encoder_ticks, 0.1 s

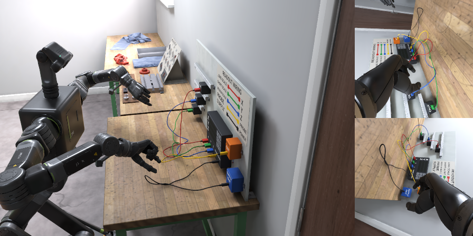R joints 110 83 -99 125 88 -39 -51, 467 -277 202, 73 -12 -67, 17 99 1, 30, tips 15 16 124, 15 78 125, 6 44 74, -10 40 66, -21 39 60. L joints 131 104 -112 139 -95 52 135, 374 328 192, 67 24 -70, -34 94 0, 20, tips 15 -22 124, 15 -71 125, 7 -44 74, -10 -41 66, -21 -39 60. Torso joints 293. Base. Camera 598 -1306 908, -4 89 -44, 100 3 -3
3303,2988,924,3468,3050,1608,1472,30,15,16,124,15,78,125,6,44,74,-10,40,66,-21,39,60,3544,3228,772,3632,962,2645,3581,20,15,-22,124,15,-71,125,7,-44,74,-10,-41,66,-21,-39,60,293,0,0,2048

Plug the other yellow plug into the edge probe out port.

3307,3096,944,3558,3018,1562,1529,29,15,16,124,15,78,125,6,44,74,-10,40,66,-21,39,60,3544,3228,772,3633,962,2645,3582,20,15,-22,124,15,-71,125,7,-43,74,-10,-41,66,-22,-40,59,293,0,0,2048
